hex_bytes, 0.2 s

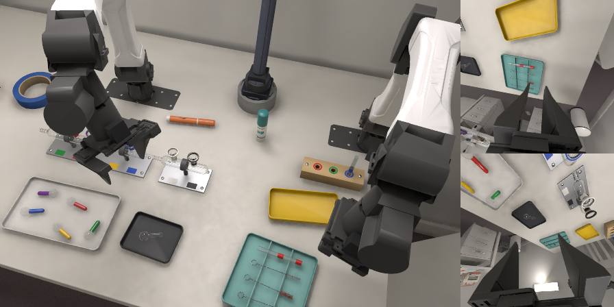R -197 620 412, 34 88 -33, 68 1 74, 75. L 189 637 288, -26 96 -4, 86 21 -46, 28. Camera 776, 0 81 58, 100 0 0

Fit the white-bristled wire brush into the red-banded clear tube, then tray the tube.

6C28588997467B16ED0007BE75D85C7F787ACA3A0D
